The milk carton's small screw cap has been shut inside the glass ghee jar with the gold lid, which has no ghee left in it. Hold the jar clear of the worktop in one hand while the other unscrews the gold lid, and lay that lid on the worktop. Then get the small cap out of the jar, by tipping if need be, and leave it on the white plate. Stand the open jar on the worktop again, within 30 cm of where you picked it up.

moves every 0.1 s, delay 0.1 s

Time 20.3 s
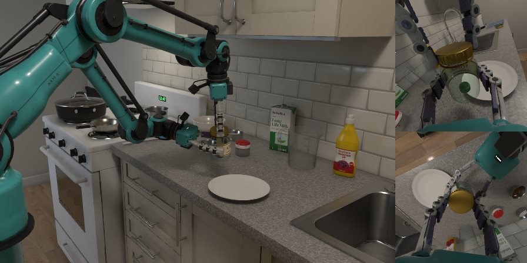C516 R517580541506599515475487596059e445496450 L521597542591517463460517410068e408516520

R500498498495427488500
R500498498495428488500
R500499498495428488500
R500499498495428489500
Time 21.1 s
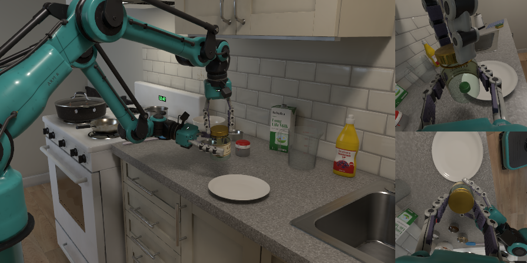C516 R517580541507599516404511473059e445496450 L521597542591518463460517410068e408516520

R500499498495427488500
R500499498495427488500
R500499498495428489500
R500498498495432489500
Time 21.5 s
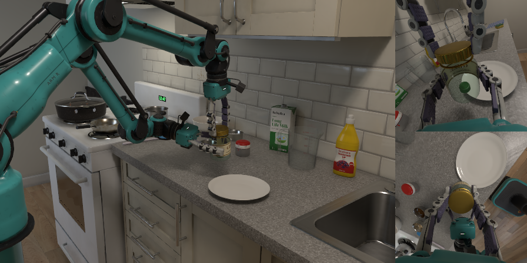C516 R517580541507599516455517412059e445495450 L521597542591518463460517410068e408516520

R500495498496450492500
R500492497498471495500
hold
hold
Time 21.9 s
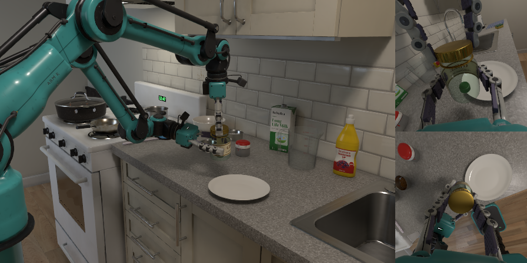C516 R517579540507599516497516401059e445495450 L520597542591517463460517410068e408516520

hold
L499498499
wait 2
R499492497
R500488494
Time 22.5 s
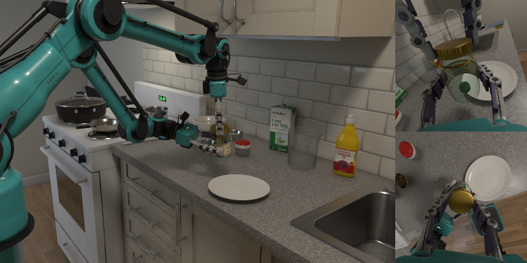C516 R517578540507599516498516401059e445495449 L521597542591518463460517410068e408516520

R505483484499502500500
R511484471499503501500
R519489456498506502500
R526498444497507502500 L500498498501500500500
